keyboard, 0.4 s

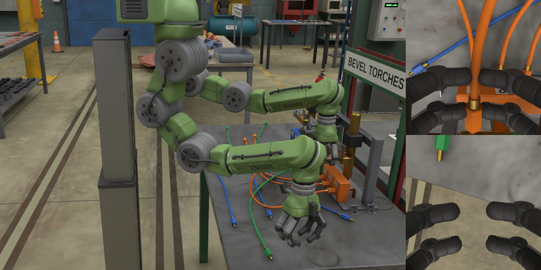R 264 651 918, 2 100 -3, 90 0 44, 22, tips 18 -19 131, 18 19 130, -18 19 131, -18 -19 131. L 417 587 1275, 4 100 0, -10 0 99, 3, tips 18 10 129, 18 -8 129, -18 -12 128, -18 14 129. Base. Camera 738, 0 36 93, 100 -1 0

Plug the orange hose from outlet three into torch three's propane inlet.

L> d7 r1 w1 x3
